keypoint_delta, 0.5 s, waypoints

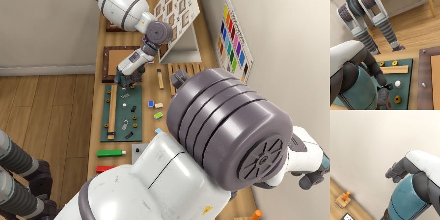R 164 448 232, 0 100 0, 94 0 34, 119, tips 21 -14 152, 30 130 154, 6 130 155. L -105 942 918, -4 100 -3, 81 5 58, 0, tips 24 -43 133, 27 -71 136, 9 -55 81. Base. Camera 988, 3 76 64, 100 -4 0

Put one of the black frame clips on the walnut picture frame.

R500500500 L451477604500501506514500485t501496498i501504498m500500500 B500500500
